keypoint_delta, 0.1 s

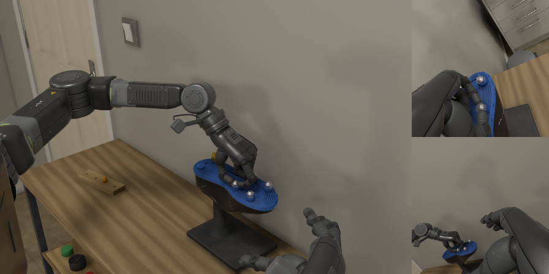R 82 429 560, -44 22 87, 84 -25 48, 96, tips 15 -12 123, 21 106 124, 4 106 125, -13 107 122, -28 104 102. L 38 580 956, 0 100 1, -81 -1 59, 4, tips 18 -33 106, 18 -60 107, 6 -45 63, -10 -42 56, -22 -42 51. Base. Camera 785, -2 43 90, 100 6 0

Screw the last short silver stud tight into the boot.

R500500500500500501500500501 L501500500511501502490500495t500496498i501505498m500500500r500500500l500500500 B500500500
